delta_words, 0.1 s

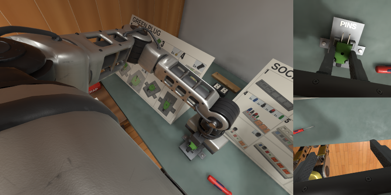R 411 190 -167, 0 100 0, 70 0 -72, 110. L 176 492 168, 0 100 0, 58 1 -81, 28. Base. Head 46 53. Camera 1330, 0 80 61, 100 0 0

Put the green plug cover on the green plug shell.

R right 0 L up 11 tipaway 0 close 7 B500500500
